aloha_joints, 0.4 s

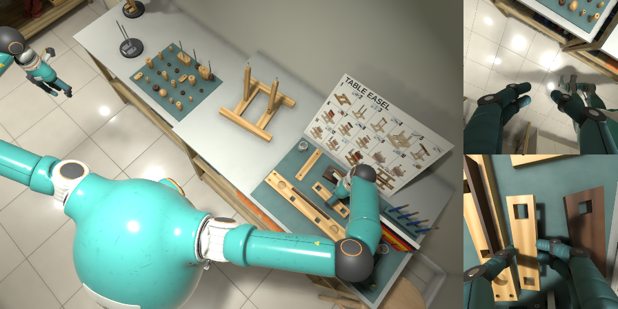R joints 43 115 -50 96 -64 63 -157, 363 -573 53, -4 4 -100, 89 -45 -5, 30, tips 0 -47 146, 12 0 140, -12 0 141. L joints 81 121 -37 110 -59 104 -67, 341 441 302, 0 0 -100, 0 -100 0, 30, tips 0 25 146, 12 -23 147, -12 -23 147. Torso joints 416. Base. Camera 22 -297 1102, 33 13 -93, 32 -95 -2
[1.419, 2.108, -0.641, 1.924, -1.029, 1.816, -1.162, 0.24, 0.000, 0.025, 0.146, 0.012, -0.023, 0.147, -0.012, -0.023, 0.147, 0.753, 2.012, -0.876, 1.671, -1.118, 1.102, -2.739, 0.24, 0.000, -0.047, 0.146, 0.012, 0.000, 0.140, -0.012, 0.000, 0.141, 0.416, 0.000, 0.000, 0.000]

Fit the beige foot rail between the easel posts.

[1.419, 2.108, -0.641, 1.924, -1.029, 1.815, -1.163, 0.24, 0.000, 0.025, 0.146, 0.012, -0.023, 0.147, -0.012, -0.023, 0.147, 0.843, 1.967, -0.743, 1.621, -0.977, 1.303, -2.350, 0.12, 0.000, -0.022, 0.143, 0.012, -0.014, 0.132, -0.012, -0.014, 0.132, 0.416, 0.000, 0.000, 0.000]
